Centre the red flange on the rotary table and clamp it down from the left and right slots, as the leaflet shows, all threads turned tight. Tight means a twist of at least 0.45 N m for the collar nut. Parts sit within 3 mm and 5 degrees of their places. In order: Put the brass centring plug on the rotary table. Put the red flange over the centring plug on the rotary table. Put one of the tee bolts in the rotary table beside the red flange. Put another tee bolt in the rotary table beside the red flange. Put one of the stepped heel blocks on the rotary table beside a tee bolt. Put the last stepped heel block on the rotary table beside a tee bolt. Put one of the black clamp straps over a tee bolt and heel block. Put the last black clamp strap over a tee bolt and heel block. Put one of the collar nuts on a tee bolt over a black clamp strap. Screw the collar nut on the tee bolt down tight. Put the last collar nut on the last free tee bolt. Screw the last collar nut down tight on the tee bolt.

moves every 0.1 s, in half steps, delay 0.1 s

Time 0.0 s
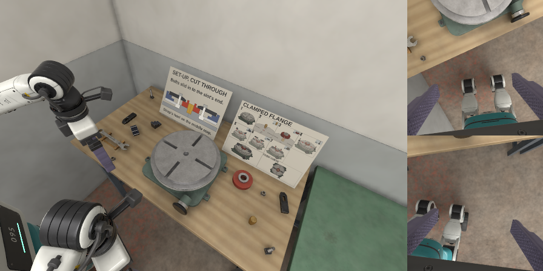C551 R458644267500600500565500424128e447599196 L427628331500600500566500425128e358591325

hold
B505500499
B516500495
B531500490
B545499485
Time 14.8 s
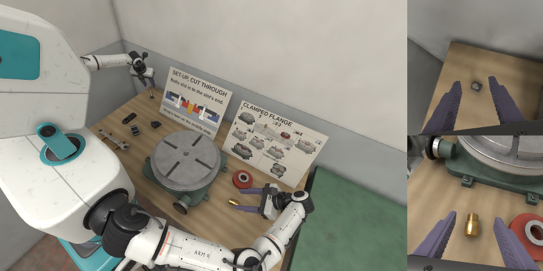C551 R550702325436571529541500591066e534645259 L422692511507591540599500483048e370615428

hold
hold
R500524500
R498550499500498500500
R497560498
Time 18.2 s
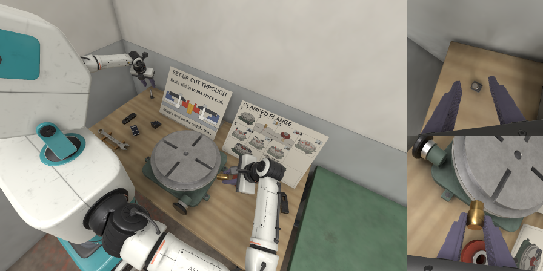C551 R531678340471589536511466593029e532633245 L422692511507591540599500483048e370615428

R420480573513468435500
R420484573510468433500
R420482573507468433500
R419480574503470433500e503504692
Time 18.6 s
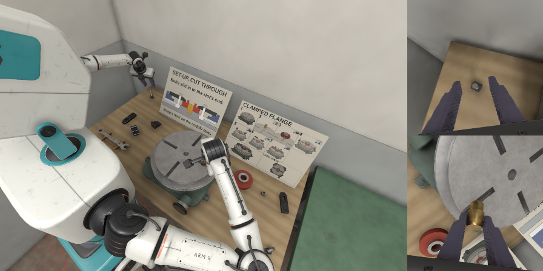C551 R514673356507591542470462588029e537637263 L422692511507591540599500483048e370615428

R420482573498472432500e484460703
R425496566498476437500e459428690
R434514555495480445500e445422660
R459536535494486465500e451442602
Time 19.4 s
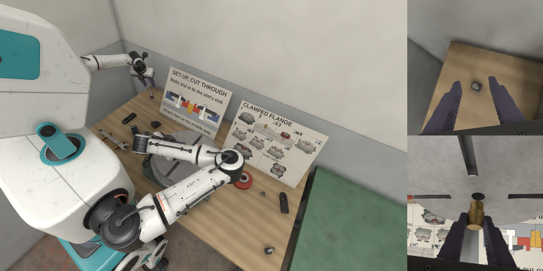C551 R491678376553570548433500574029e526622320 L423692511507591540599500483048e370615428

hold
R500510500e495488504
R500524500e494482506
R499530502e492484509
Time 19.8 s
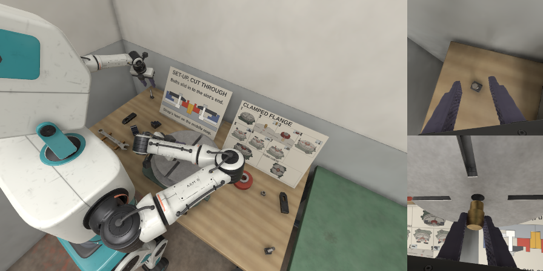C551 R491680376552571548433500574029e526621320 L423692511507591540599500483048e370615428

R500528500e492482509
R500520500e493490507
R500514500e498500503
R500508500
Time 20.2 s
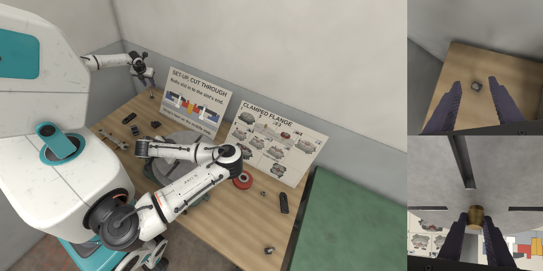C551 R491685376552571548433499574029e525618321 L422692511507591541599500483048e370615428

hold
hold
R500498500
R500498500498500499523
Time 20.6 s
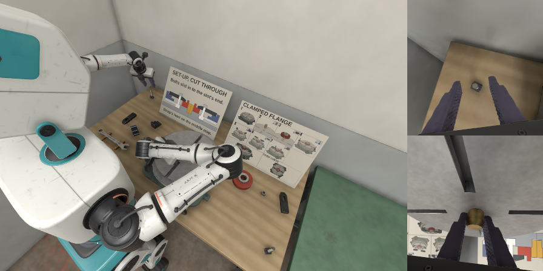C551 R491687376552571548433499574029e525618321 L422692511507591540599500483048e370615428

hold
hold
hold
hold
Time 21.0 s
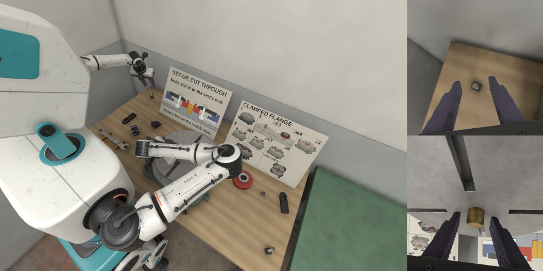C551 R491686377552571547433500574052e525618322 L422692511507591540599500483048e370615428

hold
R500496500
R500468500
R506436499501502503540
R528426489498506511540
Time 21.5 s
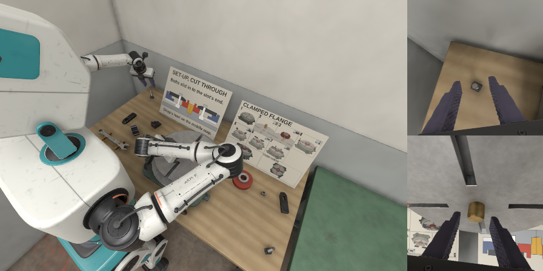C551 R491682377552571547433500574052e525616321 L423692511507591540599500483048e370615428

R557438482494510517540
R584478476491512525540
R599516471489516531540
R604532467487518532540
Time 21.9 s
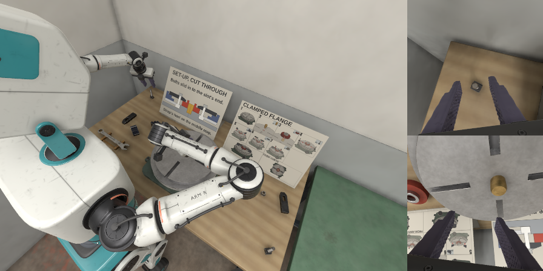C551 R505673372544581540439494579082e533610303 L422692511507591540599500483048e370615428

R603534469487520532536
R603534469485520531500
R604534467483520530500
R604534467484520528500
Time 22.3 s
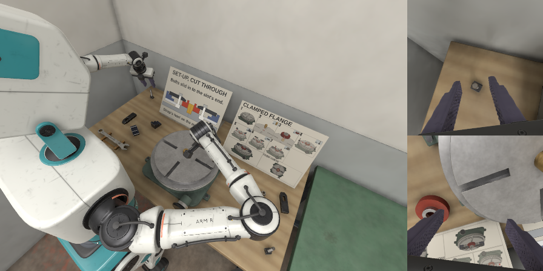C551 R528680365527593525454490588119e539616281 L422692511507591540599500483048e370615428

R603534466483522527500
R601532468481522526500
R600532469482520524500e500504519
R587542472484518521500
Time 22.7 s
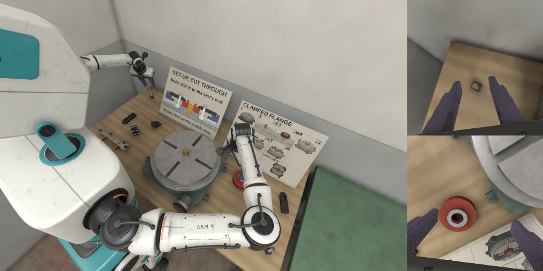C551 R550687358509599509470494595128e539620277 L422692511507591541599500483048e370615428

R568552479487516513500
R538560489491508506500
R514558497
R503536499
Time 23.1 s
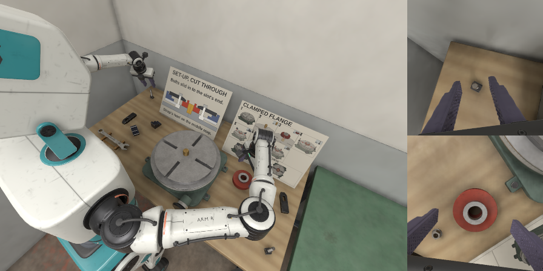C551 R562699354499600500479500598128e539623283 L423692511507591540599500483048e370615428

R500512500
hold
hold
R500528500
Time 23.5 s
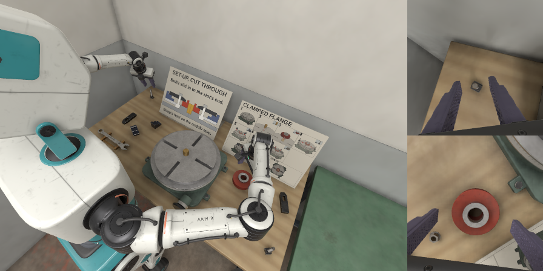C551 R562702354500600500479500598128e539625283 L422692511507591540599500483048e370615428

R499554502
R499566502
R501556503500500500460
R500536500500502500460
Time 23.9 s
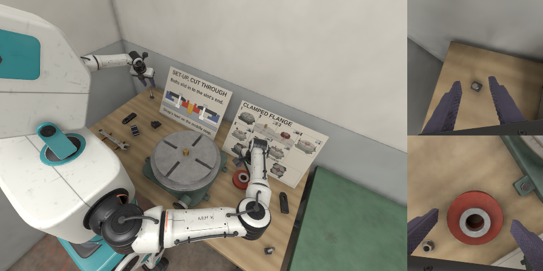C551 R562713354500600500479500598128e539629285 L423692511507591540599500483048e370615428

R500514500501500498460
R500502500
R500498500500500500460
R500498500500500500460
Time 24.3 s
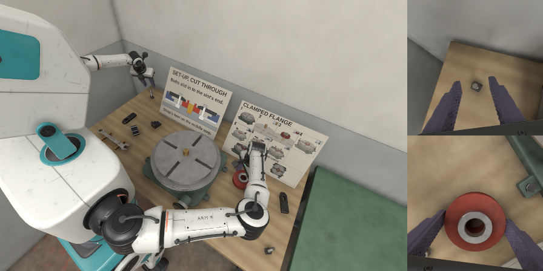C551 R562716354500600500479500598099e539631285 L422692511507591540599500483048e370615428

R500498500500500500490
R500498500500500500490
R500498500500500500490
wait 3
R499466502e502478494
R497430501e504464490
R490392508502498501500e502458489
